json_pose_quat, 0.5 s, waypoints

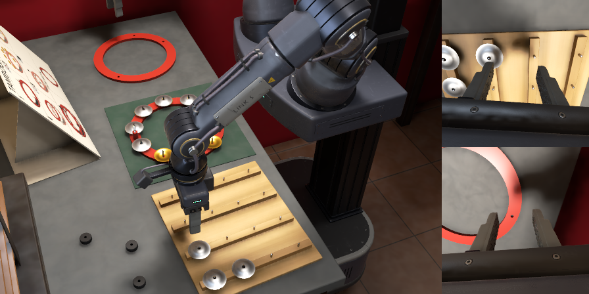R 430 -401 911, 0 0 -100, 21 -98 0, 44. L 474 367 882, 1 0 -100, -6 -100 0, 56. Camera 681 1041 1766, -27 -66 -70, -93 37 0
{"right": {"position": [0.430, -0.401, 0.911], "rotation": [0.001, 0.994, 0.107, 0.001], "gripper": 0.044}, "left": {"position": [0.474, 0.367, 0.882], "rotation": [0.001, 0.999, -0.032, 0.003], "gripper": 0.056}}

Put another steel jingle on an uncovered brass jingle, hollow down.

{"left": {"position": [0.470, 0.411, 0.861], "rotation": [0.003, 1.000, 0.024, 0.002]}}
